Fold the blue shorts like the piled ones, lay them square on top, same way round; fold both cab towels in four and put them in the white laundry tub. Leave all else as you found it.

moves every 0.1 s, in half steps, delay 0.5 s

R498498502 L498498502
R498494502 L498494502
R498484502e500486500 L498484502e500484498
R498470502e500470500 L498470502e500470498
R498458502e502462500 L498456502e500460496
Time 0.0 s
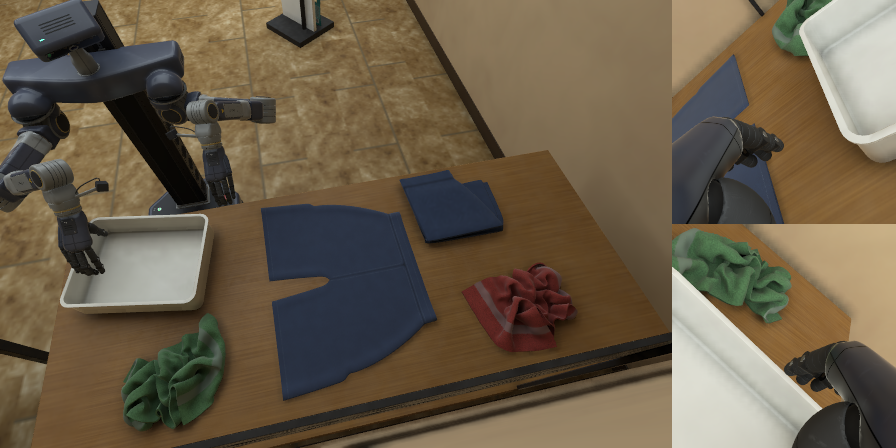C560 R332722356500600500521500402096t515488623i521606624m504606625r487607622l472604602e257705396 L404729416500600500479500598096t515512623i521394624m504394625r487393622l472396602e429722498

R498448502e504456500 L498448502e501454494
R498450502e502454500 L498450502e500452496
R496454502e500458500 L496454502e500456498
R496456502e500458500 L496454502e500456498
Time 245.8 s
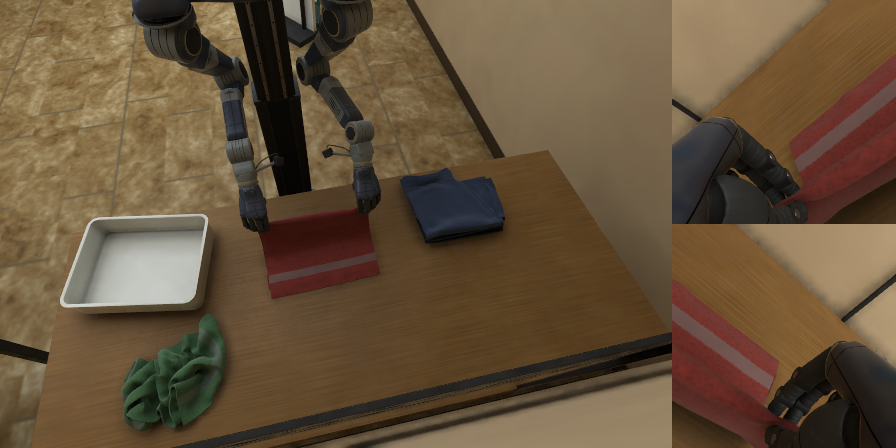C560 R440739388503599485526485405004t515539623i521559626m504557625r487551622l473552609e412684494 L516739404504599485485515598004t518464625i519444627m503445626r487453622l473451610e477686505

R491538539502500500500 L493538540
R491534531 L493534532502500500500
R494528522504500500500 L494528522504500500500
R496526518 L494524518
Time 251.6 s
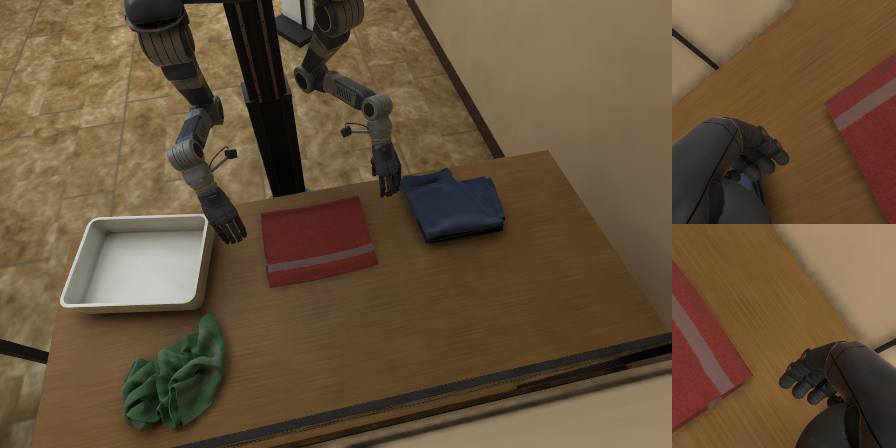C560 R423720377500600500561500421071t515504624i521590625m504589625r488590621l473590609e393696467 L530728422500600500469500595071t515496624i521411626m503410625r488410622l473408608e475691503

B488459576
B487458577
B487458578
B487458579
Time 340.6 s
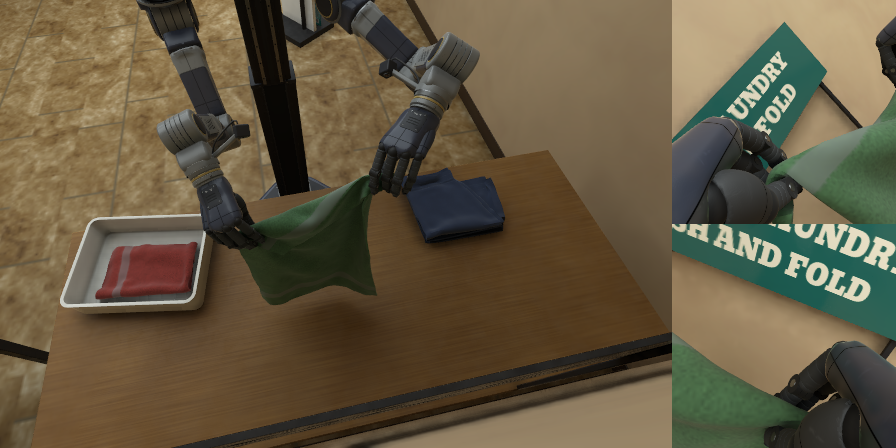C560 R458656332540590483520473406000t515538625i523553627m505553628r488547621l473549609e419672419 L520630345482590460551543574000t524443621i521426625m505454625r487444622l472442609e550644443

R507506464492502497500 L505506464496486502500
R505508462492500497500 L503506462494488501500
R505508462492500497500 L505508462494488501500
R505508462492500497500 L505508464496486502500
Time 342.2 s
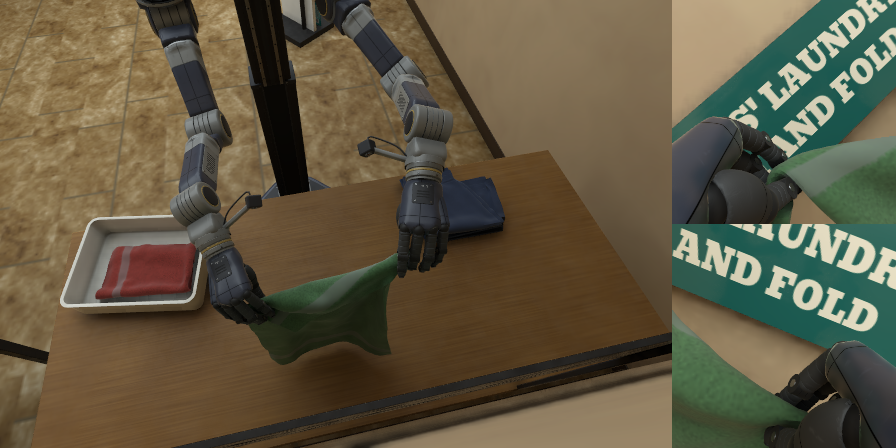C560 R465666297544583466519454413000t515538625i523554627m505553628r488547621l473549609e418659410 L528639311496582443513556582000t524443621i521426625m505453626r487444622l472442609e538643433

R488526551500500502500 L489524555504504500500
R486528551 L487528553504506498500
R485532553502500500500 L485530555506506499500
R487532553 L485532557506504499500
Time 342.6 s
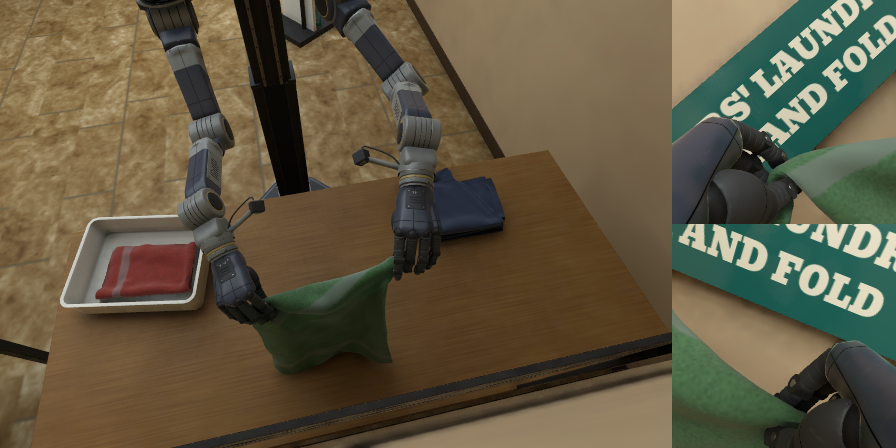C560 R464673301544583465519453414000t515538625i523554627m505553628r488547621l473549609e417667414 L527647314497582443512557581000t524443621i521426625m505453626r487444622l472442609e540650437

R487532553502500500500 L485532557504504500500
R488532551504500500500 L487532553504504500500e507528535
R488532547 L488530549506506499500
R488532545 L488532547506506499500
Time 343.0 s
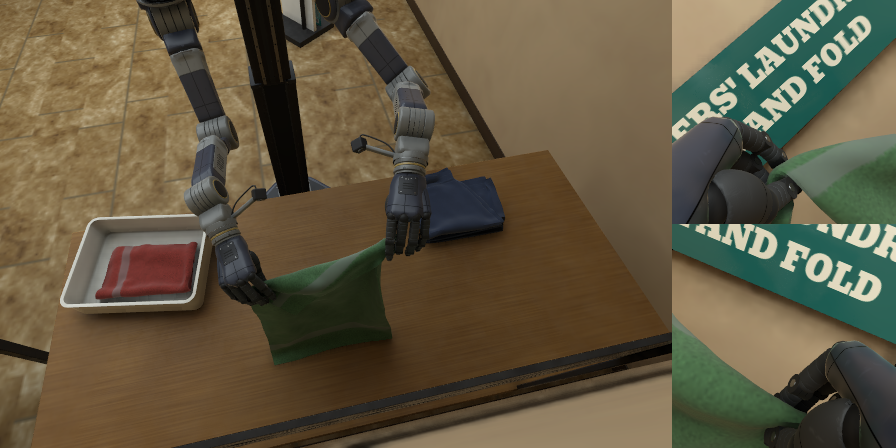C560 R462678311542583464519453414000t515538625i523554627m505553628r488547621l473549609e416678423 L525652325496583445514555582000t524443621i521426625m505453626r487444622l472442609e544659445

R488534545 L488532547504504500500
R488532545502500500500 L488532547506504499500
R488532545 L488532547506506499500
R488538545502498500500 L488538547504506498500
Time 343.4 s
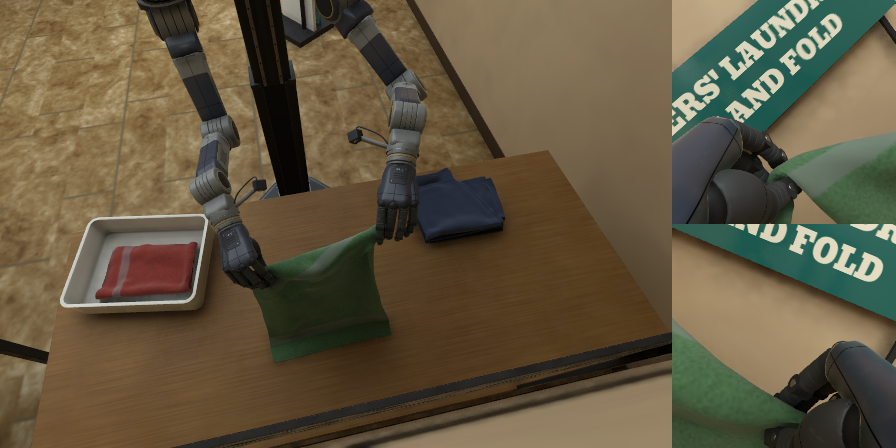C560 R459686324542584465518455413000t515538625i523554627m505553628r488547621l473549609e413686433 L522660339494585448518552584000t524443621i521426625m505453626r487444622l472442609e545667454

R490542545502498500500 L488542549504504498500
R490542545 L488542549504504500500
R488542547502500500500 L488542547506504499500
R488542547 L488542547506504499500
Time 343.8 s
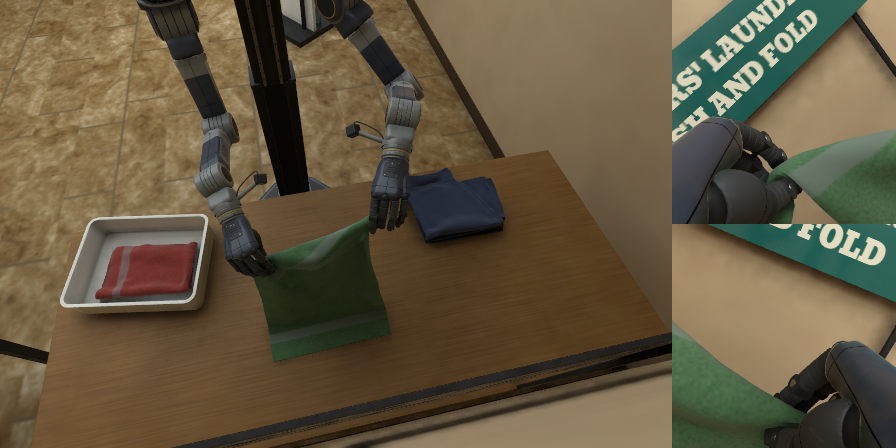C560 R457694333542584466518455412000t515538625i523554627m505553628r488547621l473549609e410692443 L520668349493587452521548585000t524443621i521426625m505453626r487444622l472442609e545674462

R490540541502500500500 L488540545504504498500e483522541
R494524526 L492524527502504500500
R497508510 L497506510502502500500
hold
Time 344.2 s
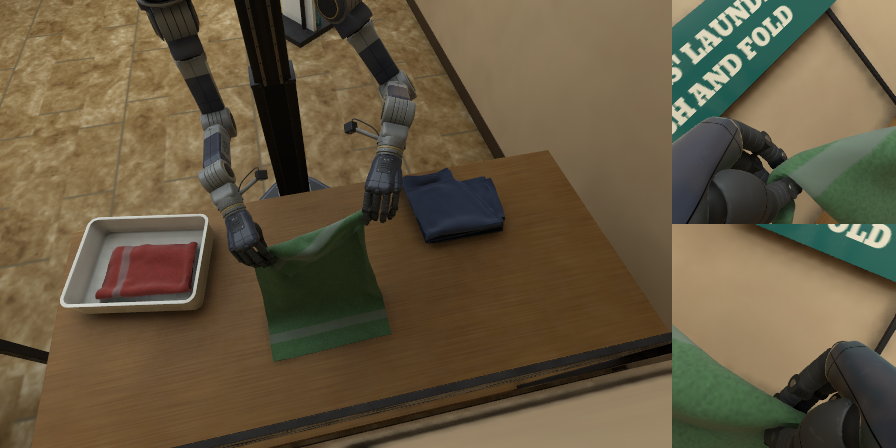C560 R455703343542585467519456412000t515538625i523554627m505553628r488547621l473549609e405696454 L517677360492589455525546585000t524443621i521426625m505453625r487444622l472442609e541681472

hold
hold
hold
hold
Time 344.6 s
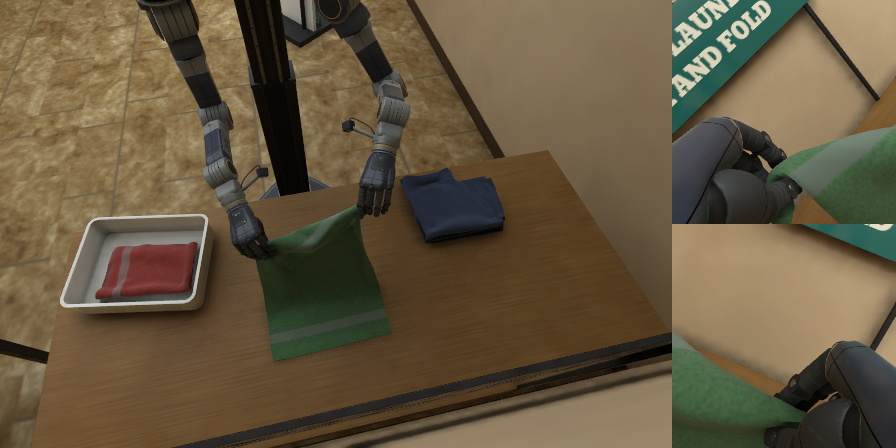C560 R453711351542585468519458411000t515538625i523554627m505553628r488547621l473549609e401698462 L516685368492590457528543586000t524443621i521426625m505453625r487444622l472442609e537686480

hold
L498498502
hold
hold
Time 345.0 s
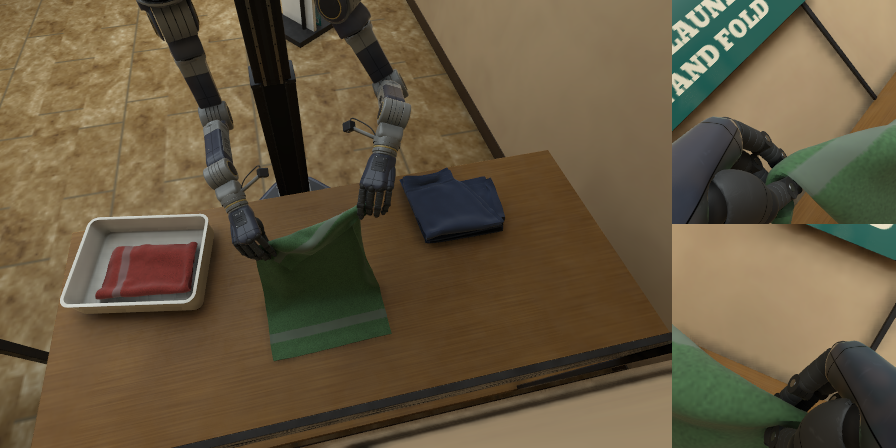C560 R453711351542585468519458411000t515538625i523554627m505553628r488547621l473549609e401698462 L516686368492590458528542586000t524443621i521426625m505453625r487444622l472442609e538686480

R498498502
hold
hold
hold
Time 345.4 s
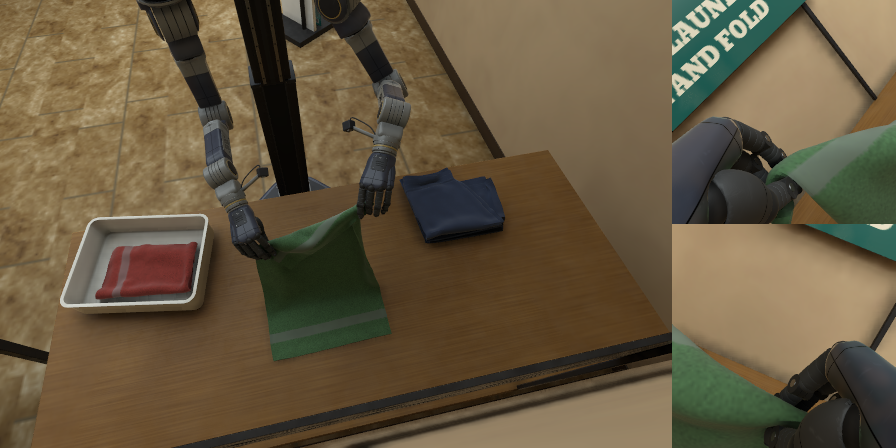C560 R453711352542585468519458411000t515538625i523554627m505553628r488547621l473549609e401698462 L516685368492590458528542586000t524443621i521426625m505453625r487444622l472442609e538686480

hold
hold
hold
hold
